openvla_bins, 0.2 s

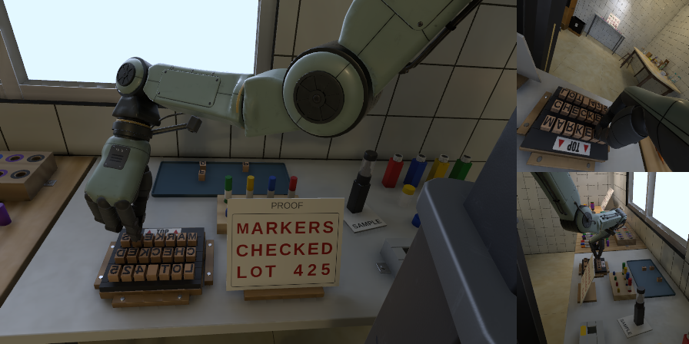R -224 104 564, -7 84 54, -21 52 -83, 0, tips 19 51 148, 25 63 151, 8 52 78, -13 51 70. Base. Camera 470, 8 -84 -54

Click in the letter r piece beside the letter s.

128 126 127 128 128 128 0 127 123 130 126 136 131 128 128 127 128 128 128 128 128 128
